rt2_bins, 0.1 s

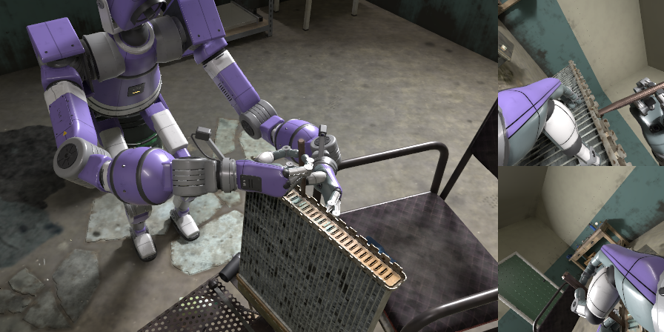R 736 115 957, -8 100 -5, 99 9 12, 1, tips 18 34 107, 19 54 109, 6 45 63, -10 43 55. L 734 120 822, 14 -98 11, -99 -14 0, 90, tips 15 5 124, 21 -100 125, 4 -100 125, -12 -100 121. Camera 1203 -295 1495, -63 38 -68, 52 85 -1

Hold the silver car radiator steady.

0 128 129 128 128 128 128 255 128 128 128 128 128 128 128 128 128 128 128 128 128 128 128 128 128 128 13 128 128 128 128 128 128 128 128 128 128 128 128
